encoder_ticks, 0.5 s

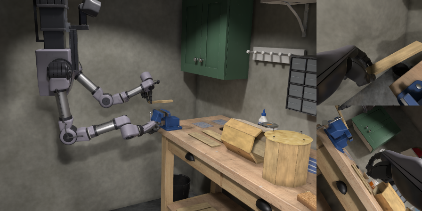R joints 0 -1 106 54 -33 -72, 584 -154 952, 77 16 -61, 46 53 71, 0, tips 33 78 94, 26 110 121, 5 41 64, -11 38 59, -27 36 54. L joints 40 -6 76 -45 -105 88, 601 332 1046, 21 2 -98, 11 -99 0, 24, tips 15 -28 124, 22 -67 125, 5 -66 125, -12 -43 56, -28 -40 51. Torso joints 593. Base. Camera 272 -1902 1531, 17 96 -22, 99 -17 1
2052,2037,3258,2664,1667,1229,0,33,78,94,26,110,121,5,41,64,-11,38,59,-27,36,54,2499,1975,2909,1532,850,3044,24,15,-28,124,22,-67,125,5,-66,125,-12,-43,56,-28,-40,51,593,0,0,2048

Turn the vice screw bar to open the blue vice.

2054,2040,3257,2667,1668,1230,0,33,78,95,26,110,121,5,41,64,-11,38,59,-27,36,54,2501,1973,2906,1530,851,3046,9,18,-55,114,21,-53,121,5,-50,119,-12,-42,56,-28,-40,51,593,-86,85,2116
